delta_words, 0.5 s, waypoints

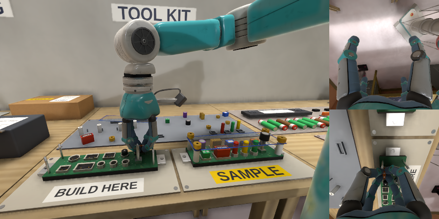R -53 172 279, 0 100 1, -62 1 -79, 6, tips 0 -9 121, 10 0 122, 0 10 122, -10 0 122. L -446 -90 -215, 0 100 0, 70 0 72, 126, tips 0 73 123, 73 0 123, 0 -73 123, -73 0 123. Base. Head -46 17. Camera 1058, 0 29 96, 100 0 0

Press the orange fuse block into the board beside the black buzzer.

R right 0 tipaway 0 open 9t500496501i505500501m500504500r495500501 L right 0 B500500500
